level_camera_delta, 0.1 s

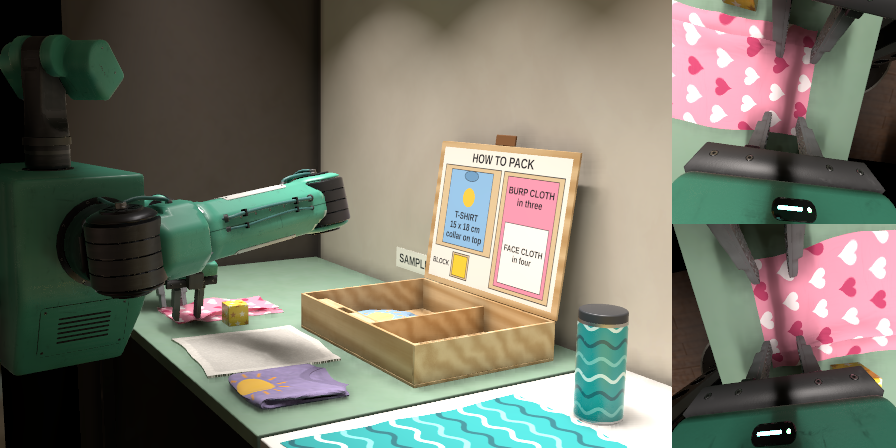R -320 475 1787, -12 97 21, 87 0 49, 36. L -366 472 1877, 15 95 -28, -88 0 -48, 36. Base. Camera 493, 0 15 99, 100 0 0

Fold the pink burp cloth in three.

R500500501 L500500500 B500500500
